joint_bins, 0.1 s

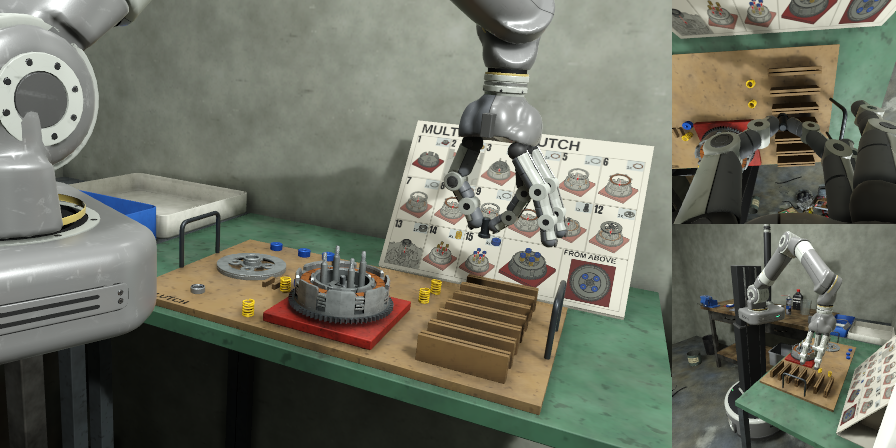R joints -14 40 -29 84 1 71 34, 681 -61 162, 1 0 -100, 29 -96 1, 7, tips 0 -18 176, 30 96 176, 0 13 178, -30 95 176. Torso joints 782. Camera -69 -545 360, 66 71 -25, 74 -66 7

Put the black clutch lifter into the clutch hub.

120 117 127 146 128 118 133 0 128 128 128 128 128 128 128 128 128 128 128 128 128
